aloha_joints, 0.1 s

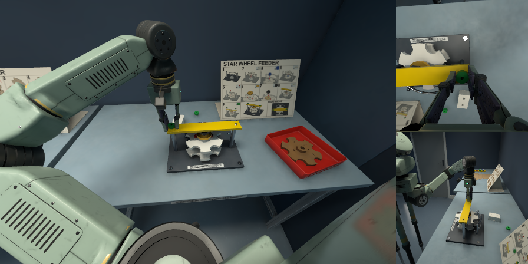R joints -46 110 61 111 60 107 129, 594 -103 161, 0 0 -100, 41 91 0, 25. Torso joints 606. Base. Head -25 43. Camera 230 -35 460, 66 -31 -69, -43 -90 0
[-0.801, 1.917, 1.069, 1.945, 1.041, 1.871, 2.251, 0.21, 0.606, 0.000, 0.000, 0.000, -0.440, 0.758]

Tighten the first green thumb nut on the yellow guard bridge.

[-0.800, 1.914, 1.067, 1.946, 1.047, 1.870, 2.263, 0.30, 0.606, 0.000, 0.000, 0.000, -0.440, 0.758]
